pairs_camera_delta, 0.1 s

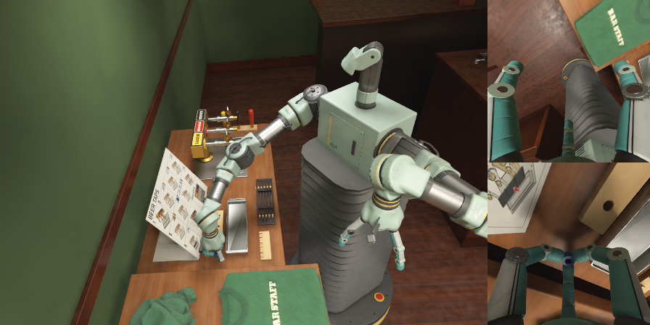R -109 373 1403, 10 74 67, 99 -9 -5, 13, tips 0 -16 132, 13 7 132, -12 6 132. L 335 201 888, 8 76 65, -100 4 8, 142, tips 0 82 147, 71 -41 147, -71 -41 147. Base. Camera 1204, -8 -76 -65

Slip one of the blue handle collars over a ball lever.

R: position x=-9 y=-60 z=+1 rotation rx=+0.0 ry=+0.1 rz=+0.0 grip=-13 thumb thumb_x=+0 thumb_y=+4 thumb_z=-2 index index_x=-6 index_y=-3 index_z=-4 middle middle_x=+6 middle_y=-3 middle_z=-4 | L: position x=+0 y=+0 z=+0 rotation rx=-0.1 ry=+0.0 rz=+0.0 | base forward=+0 left=+0 turn_left=+0.0
